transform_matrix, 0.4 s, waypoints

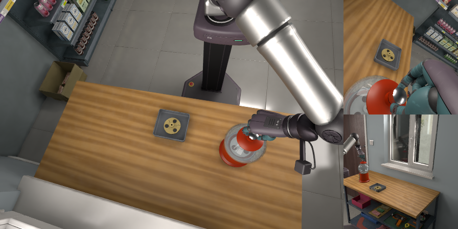R 553 177 320, 0 0 -100, -21 -98 0, 13, tips 14 28 124, 15 67 126, 7 45 62, -10 43 56, -22 41 51. Base. Camera 735 27 939, -31 -20 -93, -23 96 -14
matrix: 0.977 -0.211 0.004 0.553 -0.211 -0.977 0.001 0.177 0.003 -0.002 -1.000 0.320; gripper: 0.013; thumb: 0.014 0.028 0.124; index: 0.015 0.067 0.126; middle: 0.007 0.045 0.062; ring: -0.010 0.043 0.056; little: -0.022 0.041 0.051
base: 0.000 0.000 0.000

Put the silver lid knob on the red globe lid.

matrix: 0.850 0.527 -0.001 0.552 0.527 -0.850 0.003 0.178 0.000 -0.003 -1.000 0.320; gripper: 0.026; thumb: 0.014 0.019 0.124; index: 0.015 0.076 0.126; middle: 0.007 0.043 0.069; ring: -0.010 0.042 0.060; little: -0.022 0.039 0.056
